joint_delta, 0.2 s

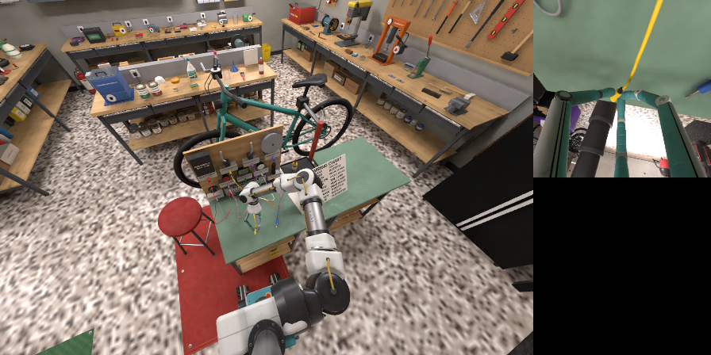R joints 94 21 -128 91 126 -65 159, 420 -81 57, -47 8 -88, -30 -95 8, 6, tips 0 -20 198, 3 1 199, -5 1 200. Torso joints 486. Base. Camera 13 -28 1166, 57 -17 -80, -30 -95 -1

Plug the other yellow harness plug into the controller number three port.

R503548488497491479454511t500510497i482491492m519492491 B500500500
